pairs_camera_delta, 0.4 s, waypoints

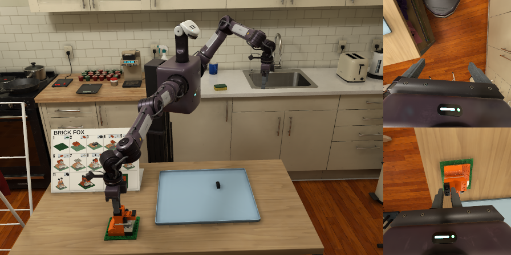R -284 307 1307, 2 90 44, -2 -44 90, 18. L 411 -249 1926, 1 89 45, 30 -43 85, 110. Base. Camera 993, -2 -90 -44

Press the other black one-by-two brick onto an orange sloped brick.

R: position x=+3 y=-14 z=-5 rotation rx=+0.1 ry=-1.3 rz=-0.6 grip=+10 | L: position x=+0 y=+0 z=+1 rotation rx=-0.1 ry=+0.0 rz=+0.0 | base forward=+0 left=+0 turn_left=+0.0
